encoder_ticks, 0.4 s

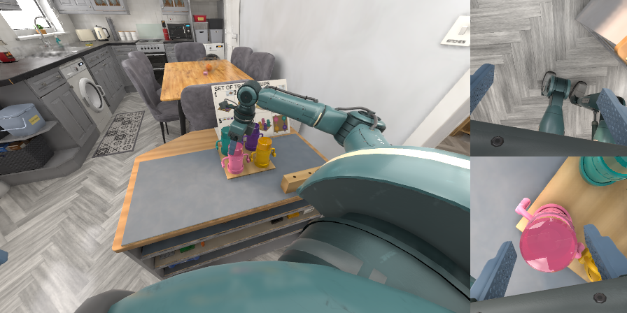R joints 62 68 -55 103 81 -88 1, 474 -354 146, 18 10 -98, 50 -86 0, 73. L joints 109 61 -103 111 -80 91 -125, 419 279 199, -1 1 -100, 11 -99 -1, 110. Torso joints 297. Base. Head -38 41. Camera 96 -52 512, 59 -47 -66, -62 -78 0
2748,2819,1423,3214,2972,1044,2054,73,3294,2743,871,3314,1138,3079,629,110,297,0,0,2048,1612,2516

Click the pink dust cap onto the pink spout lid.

2814,2856,1466,3149,3026,928,1963,73,3294,2743,871,3314,1138,3079,629,110,297,0,0,2048,1614,2516
